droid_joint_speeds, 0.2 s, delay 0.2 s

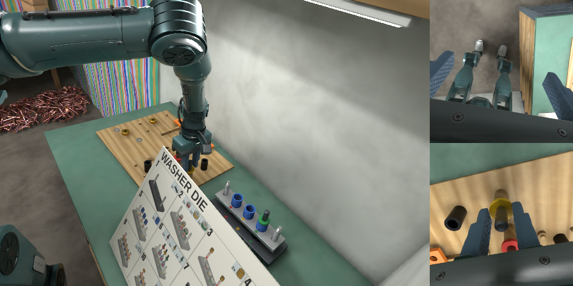R joints 49 111 -105 97 -76 36 -46, 134 -617 73, 1 0 -100, -37 93 0, 27. L joints 116 8 -92 75 114 -98 68, 457 -15 438, 0 0 -100, 0 -100 0, 110. Torso joints 486. Base. Camera -429 -430 637, 72 -33 -62, -33 -94 12

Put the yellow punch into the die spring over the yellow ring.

[0.00, 0.00, 0.00, 0.00, 0.00, 0.00, 0.00, 0.93, 0.00, 0.00, 0.00, 0.00, 0.00, 0.00, 0.00, 0.00, 0.000, 0.000, 0.000, 0.00]
